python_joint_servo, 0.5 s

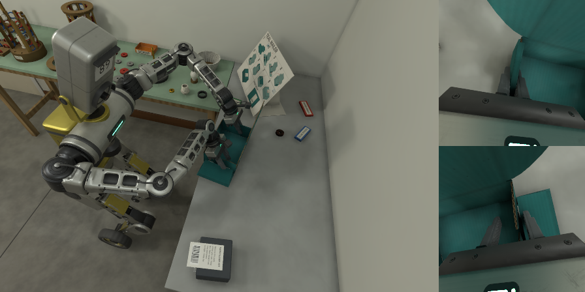R joints 78 -10 -80 71 -135 95 84, 514 107 40, 49 -8 -87, -16 -99 0, 45. L joints 111 61 -122 100 -100 50 36, 544 314 40, 49 -6 -87, -14 -99 -1, 9. Torso joints 270. Base. Camera 571 -484 907, -10 61 -79, 97 24 7
right.servo_j([1.368, -0.166, -1.391, 1.238, -2.358, 1.661, 1.467])
right.gripper.move(0.045)
left.servo_j([1.944, 1.058, -2.133, 1.751, -1.747, 0.872, 0.629])
left.gripper.move(0.009)
torso.move(0.270)
base.move(0.000, 0.000, 0.000)

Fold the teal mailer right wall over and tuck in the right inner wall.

right.servo_j([1.387, -0.138, -1.440, 1.340, -2.408, 1.522, 1.326])
left.servo_j([1.945, 1.054, -2.134, 1.749, -1.746, 0.878, 0.626])
left.gripper.move(0.005)
